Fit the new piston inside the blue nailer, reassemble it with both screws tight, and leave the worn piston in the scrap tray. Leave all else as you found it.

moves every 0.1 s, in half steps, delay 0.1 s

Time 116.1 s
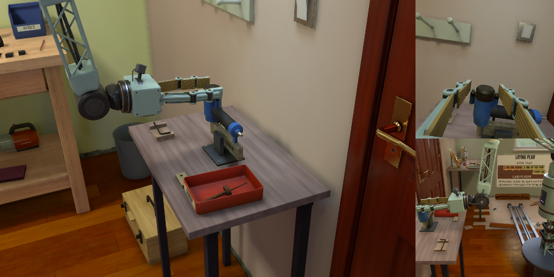C529 R497619543591508540540500408083e403498483

R536504496
R556506517
R543506527
R506502526
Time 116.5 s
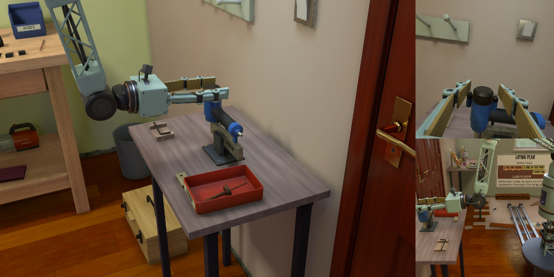C529 R505620545592508539539500408083e407500481

R465496507
R444494483
R458494472
R492498473
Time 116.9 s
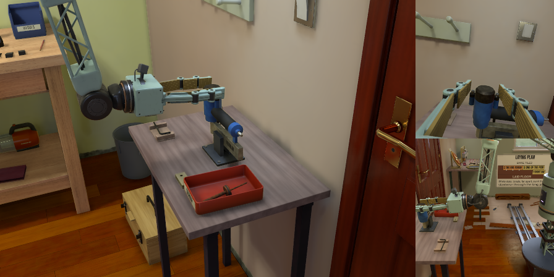C529 R497619543591508540540500408083e403498483

R535502493
R556506517
R543506527
R506502526
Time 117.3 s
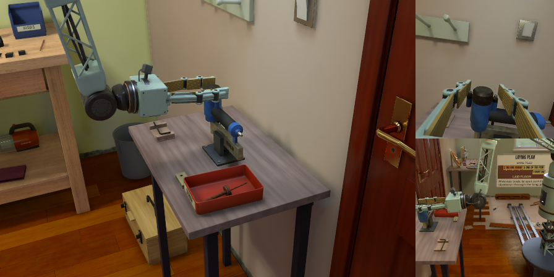C529 R505620545592508539540500408083e407500481

R465496507
R444494483
R458494472
R494498474
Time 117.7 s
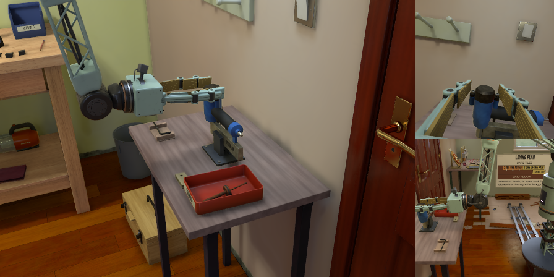C529 R497619543591508540540500408083e403498483

R537504494
R556506517
R543506527
R506502526
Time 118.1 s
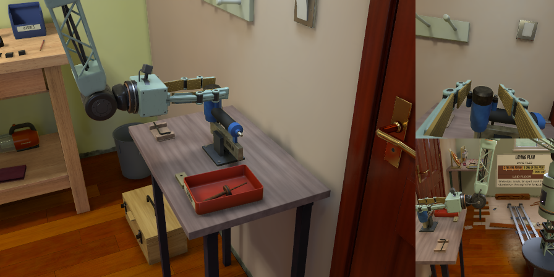C529 R505620545592508539540500408083e407500481

R465496507
R444494483
R458494472
R494498474
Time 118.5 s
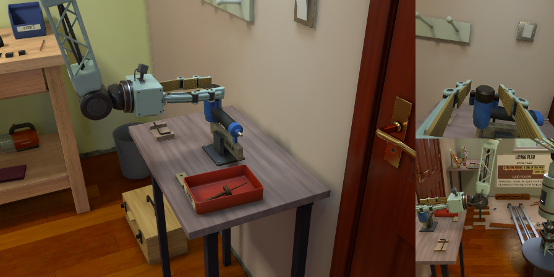C529 R497619543591508540540500408083e403498483

R535504493
R556506517
R543506527
R506502526
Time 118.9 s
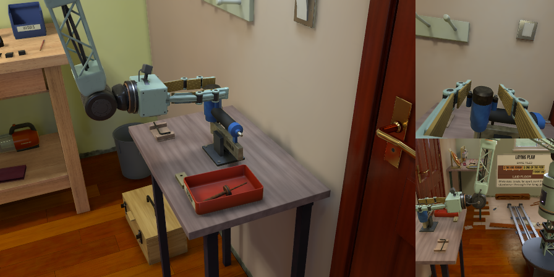C529 R505620545592508539539500408083e406500481

R463496506
R444494483
R460494472
R494498474
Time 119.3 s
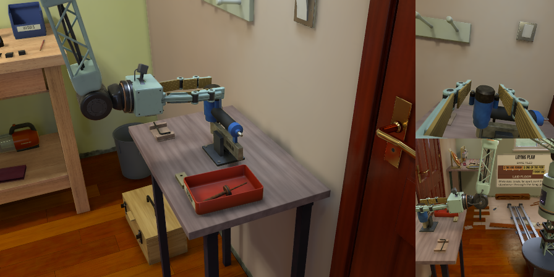C529 R497619543591508540540500408083e403498483

R537504494
R556506517
R543506527
R506502526
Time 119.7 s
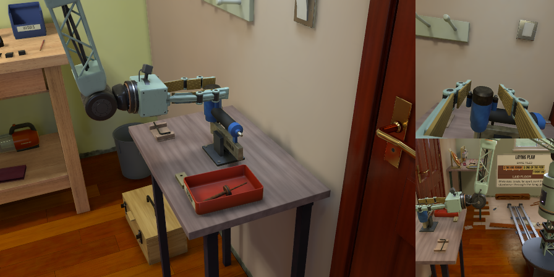C529 R505620545592508539540500408083e407500481

R463496506
R444494483
R458494472
R494498474
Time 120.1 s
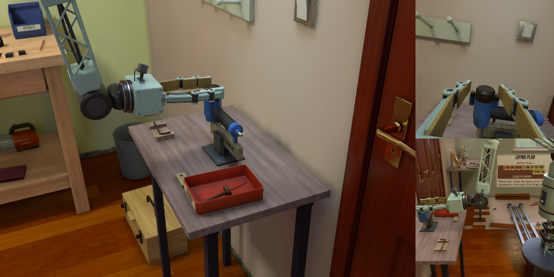C529 R497619543591509540540500408083e403498483

R535504493
R558506518
R543506527
R506500526
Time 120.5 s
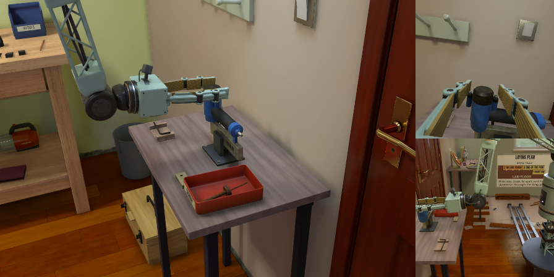C529 R505620545591509540540500408083e407500481

R463496506
R444496483
R460494472
R494498474
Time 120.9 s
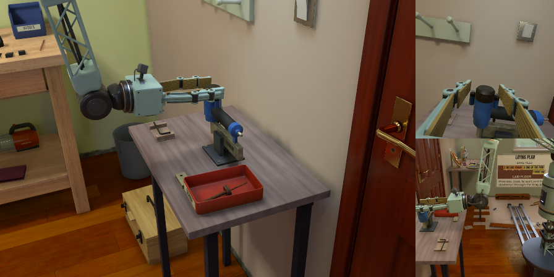C529 R497619543591509540540500408083e403498483

R535502493
R556506517
R543506527
R504502526
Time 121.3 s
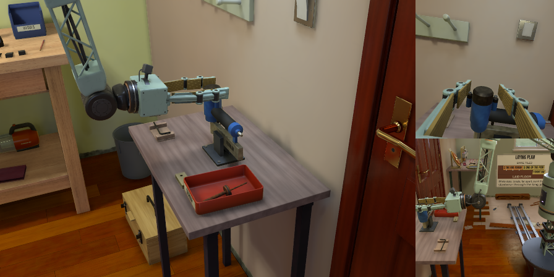C529 R505620545592508539539500408083e406500482

R465496507
R446496484
R458494472
R492498473
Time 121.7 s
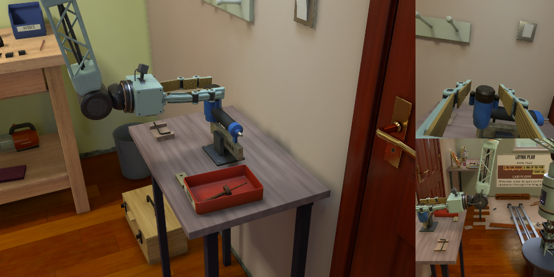C529 R497619543591508539540500408083e403498483

R535504493
R556506517
R543506527
R506500526
